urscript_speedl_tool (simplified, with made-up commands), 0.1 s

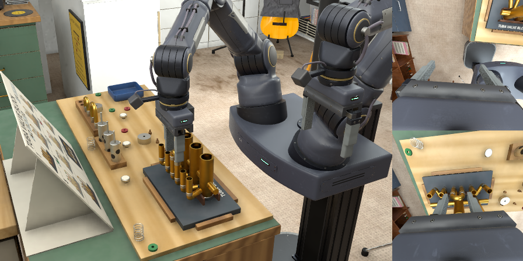R -47 582 956, 0 100 0, -44 0 90, 46. L 259 460 814, 0 100 0, -44 0 90, 110. Base. Camera 1583, 0 48 88, 100 -1 0

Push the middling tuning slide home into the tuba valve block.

right: speedl(in_tool([0.010, 0.043, -0.107, 0.00, 0.00, 0.00]), a=5)
right: rq_move(149)
left: speedl(in_tool([0.000, 0.000, 0.000, 0.00, 0.00, 0.00]), a=5)
left: rq_move(0)
set_base([0.000, 0.000, 0.00])
